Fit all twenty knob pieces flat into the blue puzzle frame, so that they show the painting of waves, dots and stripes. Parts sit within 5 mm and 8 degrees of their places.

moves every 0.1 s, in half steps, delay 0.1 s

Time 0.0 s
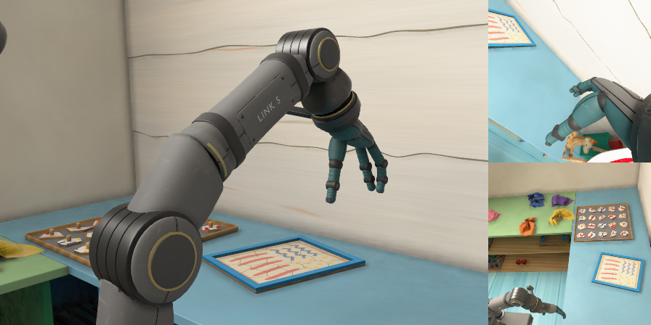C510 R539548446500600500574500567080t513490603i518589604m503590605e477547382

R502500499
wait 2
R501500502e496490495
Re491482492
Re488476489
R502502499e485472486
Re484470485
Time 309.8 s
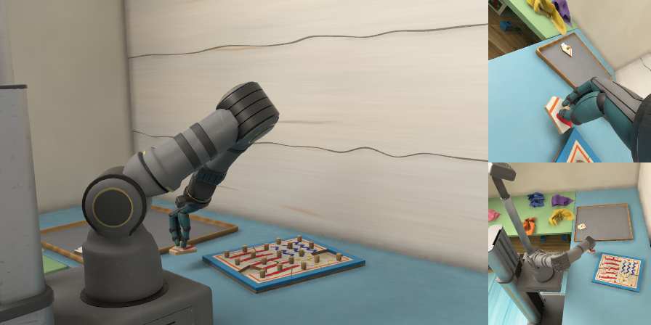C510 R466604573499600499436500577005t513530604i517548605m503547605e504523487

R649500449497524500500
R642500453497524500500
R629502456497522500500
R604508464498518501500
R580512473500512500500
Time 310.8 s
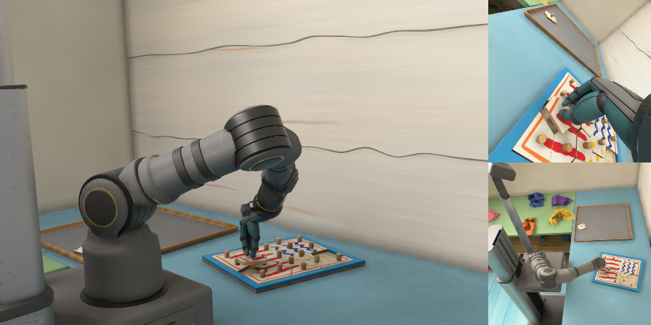C510 R502606560498600498453501588005t513530604i517548605m503547605e506530468

hold
hold
hold
R498500501
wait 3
R500506503488500511500e512520516
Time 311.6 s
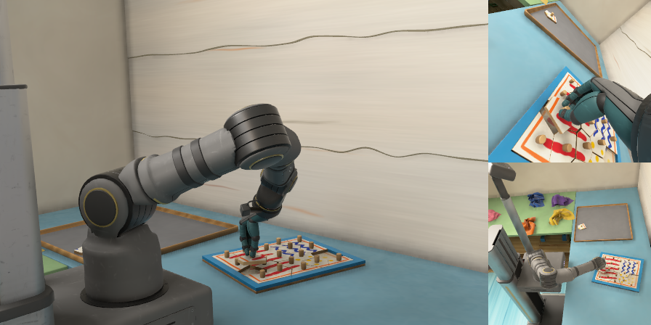C510 R501606560498600498453501588005t513530604i517548605m503547605e506530468

R502514506479498521500
R505520506476498524500
R505522506479498518500
R503520503486500512500
R501516502
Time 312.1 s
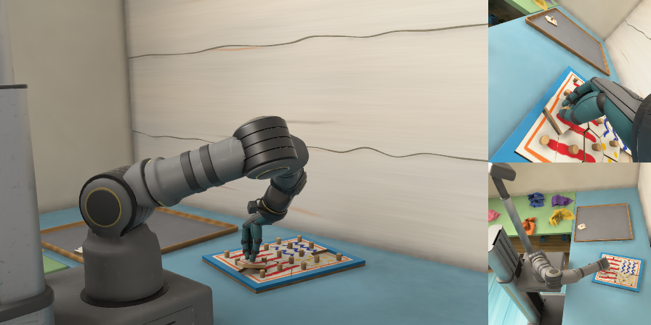C510 R502610561486598485452506587005t513530604i517548605m503547605e510536475

R501510502
R504504502
R505502503
R505502503502500499500
R501502502508500493500
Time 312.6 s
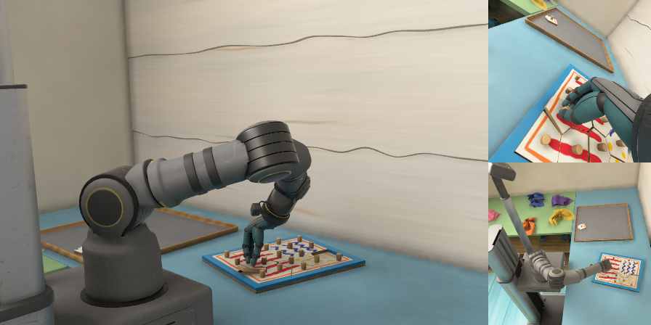C510 R502612561484597483452507587005t513530604i517548605m503547605e510537476

R497504497514500488500
R495506494518500484500
R493508492520500483500
R495508494517500485500
R496508495514500488500
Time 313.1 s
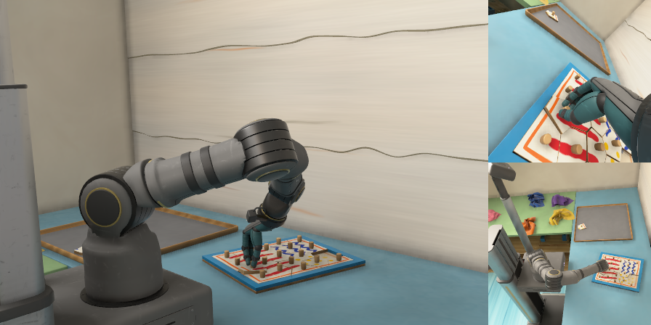C510 R502613561493600493452503588005t513530604i517548605m503547605e509535471

R497506497
hold
hold
hold
hold
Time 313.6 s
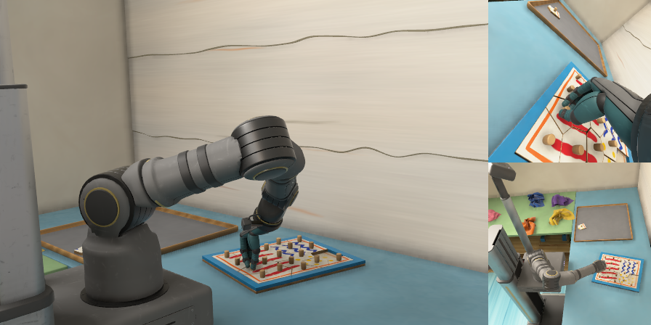C510 R501614561498600498453501588005t513530604i517548605m503547605e508535469

R500500500
Rt498494500i500507500m500507500
Rt497487499i499507499m500507499
Rm501507499
Rt498488499i500508500m500507499
Rt499497501i501506501m500508501
Rm500505501
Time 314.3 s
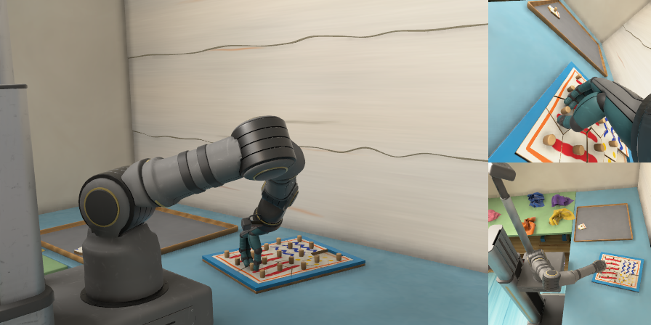C510 R501614561498600498453501588027t510517603i516557604m503556603e508535469

Rt500503501
Rm500500501
Rm500500501
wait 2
R500484500t503502500m500499500
R500470500t503506499i500498500m500498499
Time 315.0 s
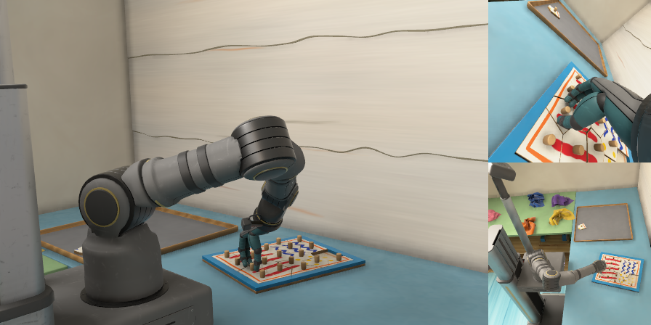C510 R501614561498600498453501588028t510519604i517560605m503560605e508534469

R498458501t502501500i500501500m500499500
R491458505t501499500i500499500
R469468514499498498500
R440480526
R407490542499496498500
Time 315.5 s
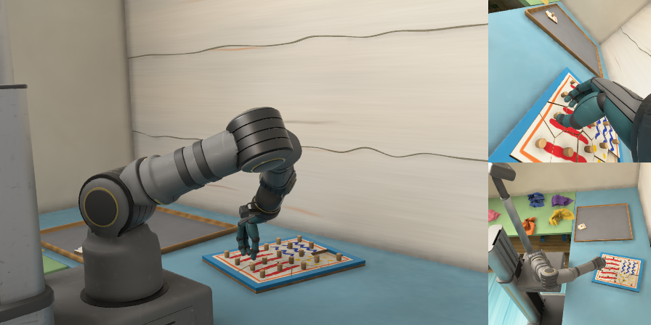C510 R500607561498600498452501588026t513521604i517559605m503559605e507531469

R380496555499496498500
R364498561499494498500
R357498562499494498500
R354498561502494499500
R353498563502494499500
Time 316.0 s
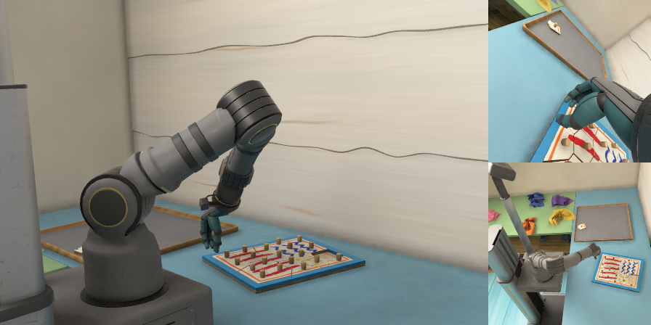C510 R473606574500600496449504586026t513520604i517559605m503559605e500518491

R354498564502494499500
R354498564500494500500
R354498564500494500500e412482603
R353498563502494499500e409492596
R353496563503494500500e402498589
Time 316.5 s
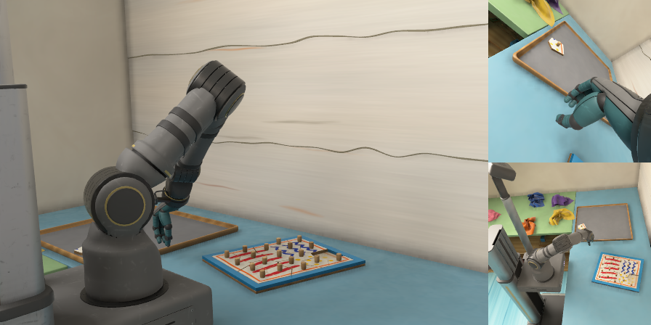C510 R442606589501600495446504584026t513520604i517559605m503559605e483512514

R354498561503494500500e400506580
R354498561504494502500e400516574
R356500560504494502500e402526567
R363502556505494503500e408534559
R376506550e417540551
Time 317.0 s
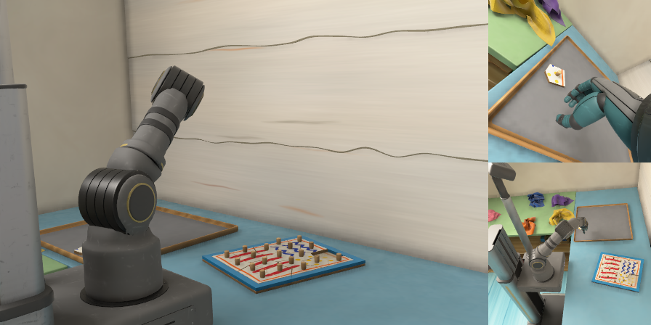C510 R411606603501600497442503582026t513520604i517559605m503559605e463516531

R401510542504496502500
R426516531
R453514520504498502500
R475510511
hold
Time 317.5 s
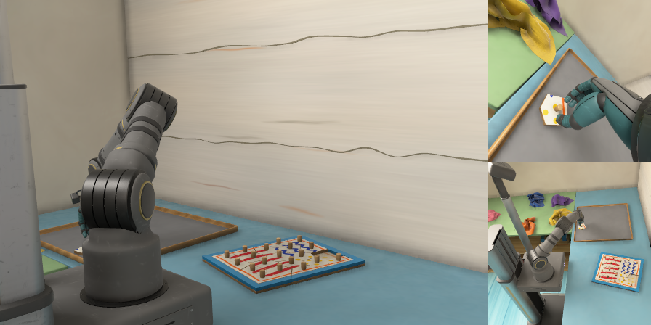C510 R393609611500600499440501580026t513520604i517559605m503559605e453523538

hold
hold
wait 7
R503498497
hold
hold
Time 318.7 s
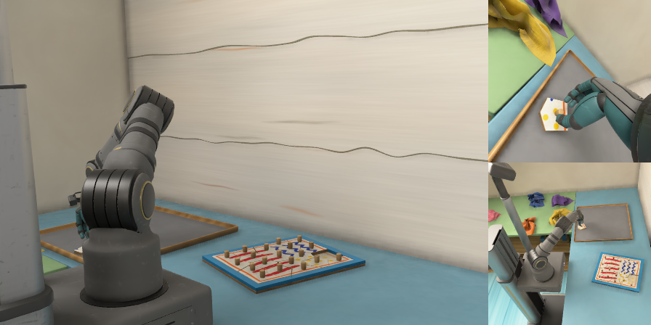C510 R393609611500600500440500580026t513520604i517559605m503559605e452523538

hold
R501508502
R501518502
R502524499
R502524499
R502516499
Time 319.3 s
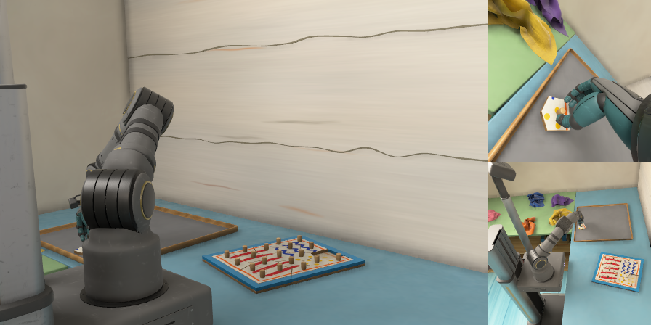C510 R393612611500600500440500580026t513520604i517559605m503559605e451525538

hold
hold
hold
Rt500505501i500493501m500494500
Rt501510501i501493501m500492501
Rt501510500m500492500
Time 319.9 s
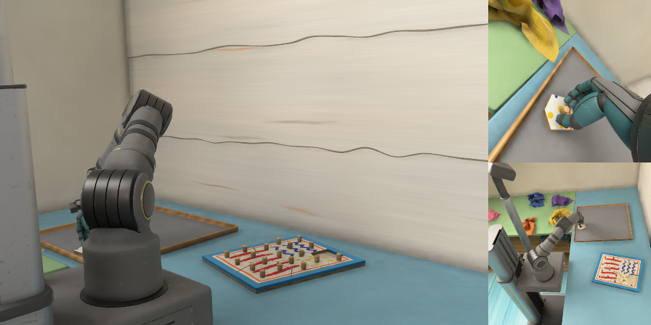C510 R393614611500600500440500580022t513522605i517556606m503557606e451525539

Ri500493499m500493499
hold
hold
Rt499502500m501497500
Ri500499500m501496500
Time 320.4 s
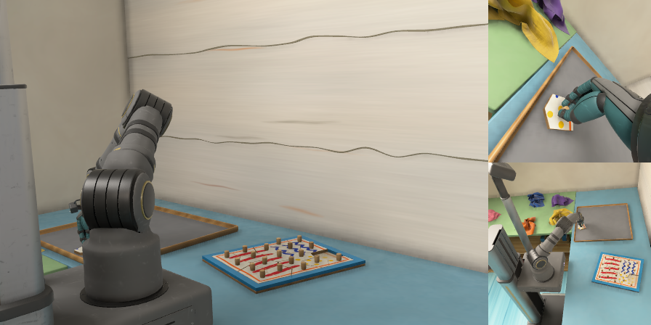C510 R393614611500600500440500580006t514530605i518548605m503549606e451525539

Rt499503499i500498500m501495499
Rt498504499
Rt498505498i500498500
Rt498506498m500496497
hold
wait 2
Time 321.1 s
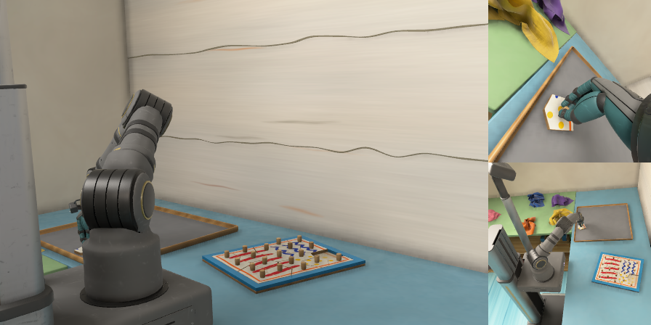C510 R393614611500600500440500580005t513530605i518547606m504548605e451525539

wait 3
R502490499
R502478499
R502464499
R502454499
R502456499
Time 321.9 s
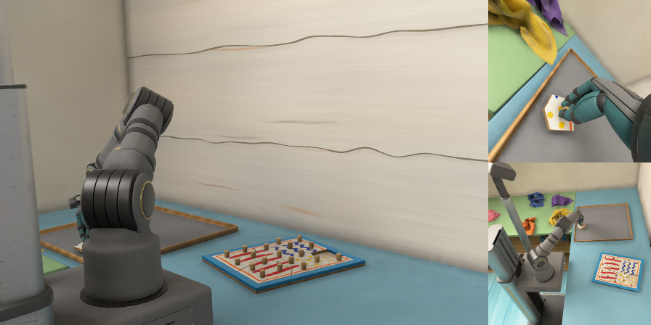C510 R393610611500600500440500580005t513530605i518547606m504548605e452524538

R502462499
R503476500
hold
hold
hold
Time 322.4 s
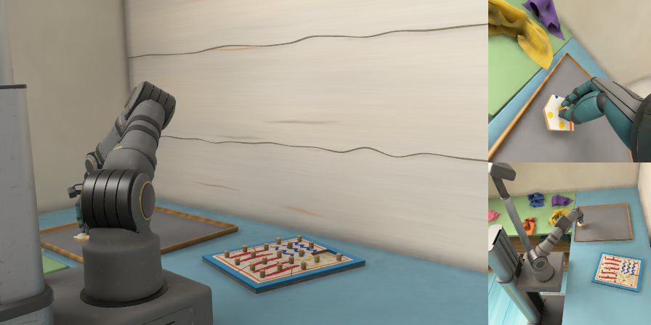C510 R393604611500600500440500580005t513530605i518547606m504548605e453521536

hold
R509498498499500498500
R523498496499502498500
R556498491499506498500
R592498486499510498500
R626498483496514498500
R649498478496516498500
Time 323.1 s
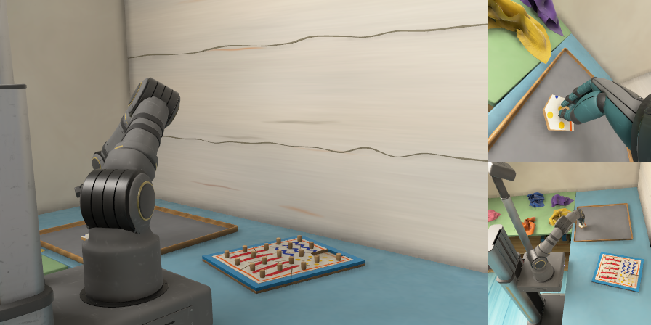C510 R403604610501600499443501582005t513530605i518547606m504548605e460517533

R660498476496518498500
R665498475497518500500
R663498474497518500500
R665498475497518500500
R665498475500518500500e586506440
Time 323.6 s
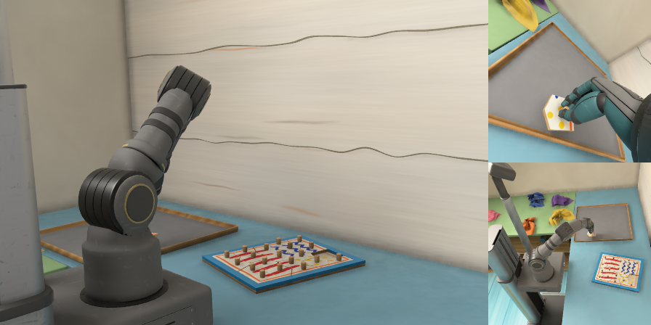C510 R436604604501600497454503589005t513530605i518547606m504548605e478514521

R665500475500520500500e583514437
R663500474500520500500e579520436
R665500475501520502500e574526435
R665498475501518502500
R665500475501518502500
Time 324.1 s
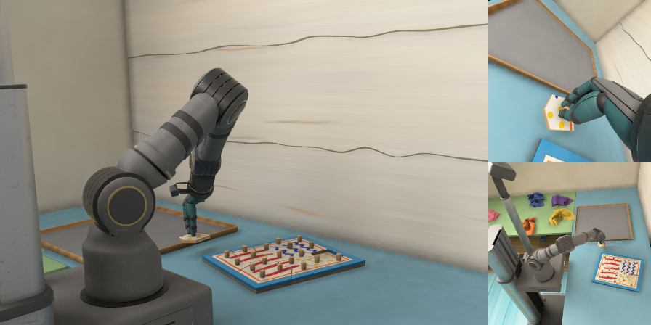C510 R471604598500600497467503595005t513530605i518547606m504548605e494518507

R663500474501518502500
R665500475501518502500
R665500475501518502500
R663500474500518500500
R662500475502520499500
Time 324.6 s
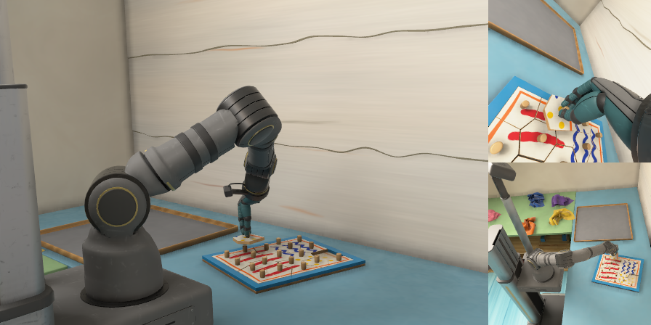C510 R506604593498600498480501598005t513530605i518547606m504548605e505527496

R659500475503520500500
R652502476503518500500
R639504479500516500500
R612508482500512500500
R584512487500510500500
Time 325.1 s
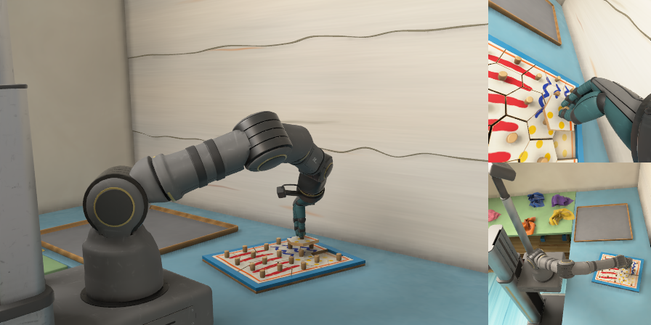C510 R538604587497600500493500600005t513530605i518547606m504548605e509538495

R554512492
R530508495
hold
R504500499
hold
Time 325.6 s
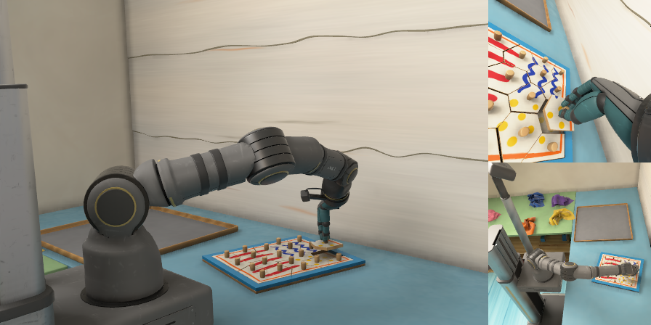C510 R547606585497600500496500600005t513530605i518547606m504548605e510542496

hold
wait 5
R498510501
R498520501501500502500
R499524498
R499522498
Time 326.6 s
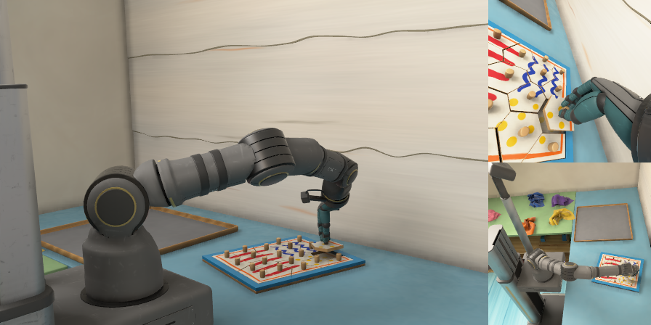C510 R547608586497600500496500600005t513530605i518547606m504548605e510543496

hold
R500506500
hold
hold
hold
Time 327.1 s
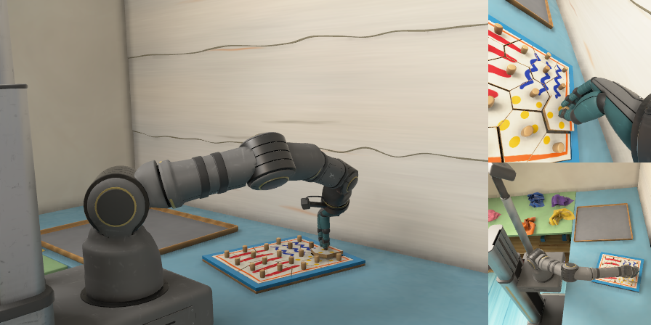C510 R547611586497600500496499600005t513530605i518547606m504548605e510544496

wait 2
R503500500
R503504500
R503508500
R502512499
R502510499
R502508499
hold
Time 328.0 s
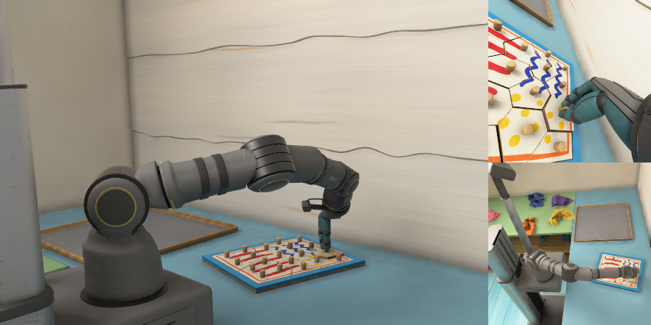C510 R547613586497600500496499600005t513530605i518547606m504548605e510546497

R500504500
R500504500
R499506498
hold
hold
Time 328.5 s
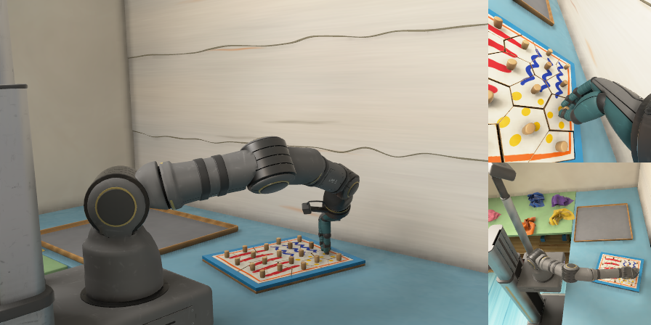C510 R547614586497600501496499600005t513530605i518547606m504548605e510546497

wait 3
Rt497487499i500507500m500507499
Rt498488499i499507500
Rt499487499m501507499
Rt499492500i500507500m500509501
Rt499498501i500507500m500506501
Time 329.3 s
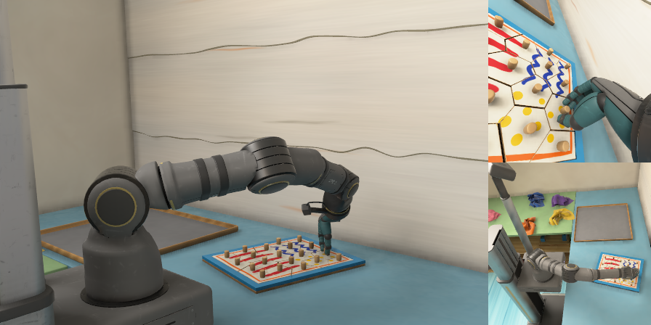C510 R547614585497600500496499600023t511519604i517554606m504555604e510546497

Rt499501501i501505500
hold
Rt500502500
hold
hold
R500452500t502495500i500505499m500505500e499482493
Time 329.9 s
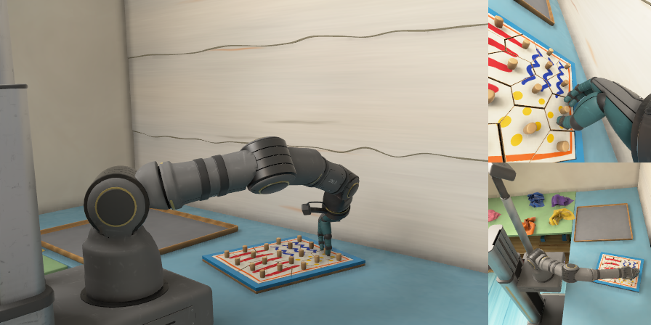C510 R547614585497600500496499600028t510519604i518559606m504560605e510546497

R500402500t502489500i500511499m500510500
R502358499t502484500i500516500m500515500
R496346495
R481374485
R459418469m500503500
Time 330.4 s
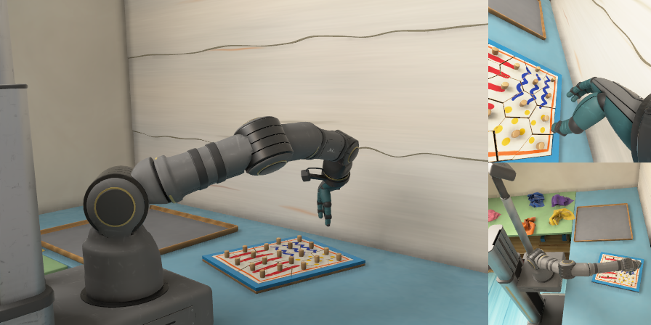C510 R546589585497600501496499600059t512504604i518576605m504575605e508534494

R430460447500500497500
R405484429e471424400
R396496421499498496500e464428401
R406500426
R433502447
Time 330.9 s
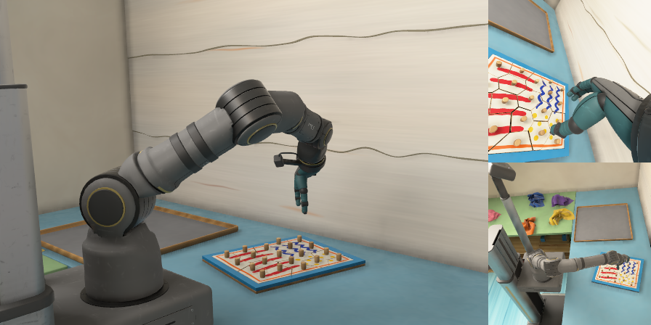C510 R528584572500600501496499600061t512502604i518576605m504576605e501519476

R458502468499500498500
hold
R493500495
R499500498
hold
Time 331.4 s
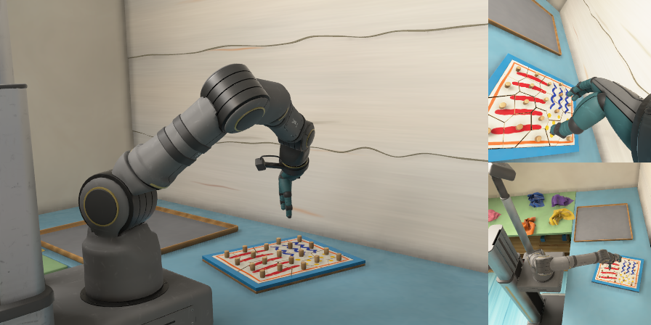C510 R523584568501600500496500600061t512502604i518576605m504576605e498515472

hold
hold
hold
hold
hold
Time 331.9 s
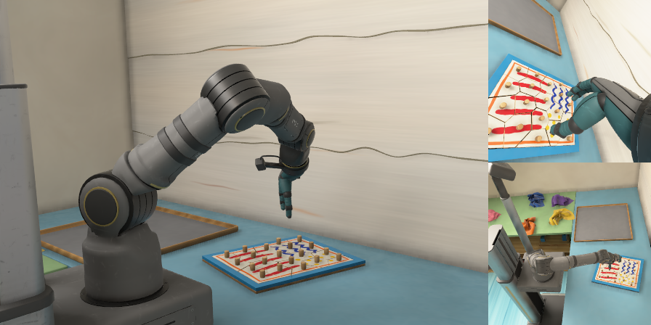C510 R523584568500600500496500600061t512502604i518576605m504576605e498515472

hold
hold
hold
hold
hold
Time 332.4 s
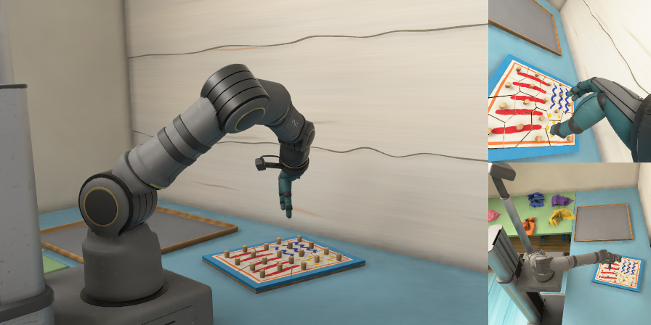C510 R523584568500600500496500600061t512502604i518576605m504576605e498515472

done
